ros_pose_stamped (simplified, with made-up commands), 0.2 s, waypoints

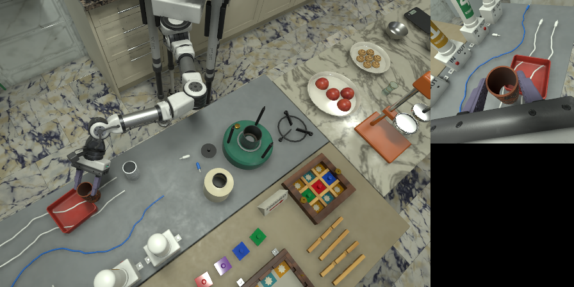R 970 -162 174, 78 -13 -61, -16 -99 0, 53. Base. Camera 1159 233 1104, -44 2 -90, -15 98 10
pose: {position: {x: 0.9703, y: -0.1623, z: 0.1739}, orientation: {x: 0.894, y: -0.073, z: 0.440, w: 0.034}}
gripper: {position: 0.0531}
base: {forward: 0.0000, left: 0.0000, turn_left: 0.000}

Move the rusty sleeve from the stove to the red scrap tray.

pose: {position: {x: 0.9989, y: -0.2075, z: 0.1589}, orientation: {x: 0.890, y: -0.107, z: 0.440, w: 0.053}}
gripper: {position: 0.0429}
base: {forward: 0.0000, left: 0.0001, turn_left: 0.000}
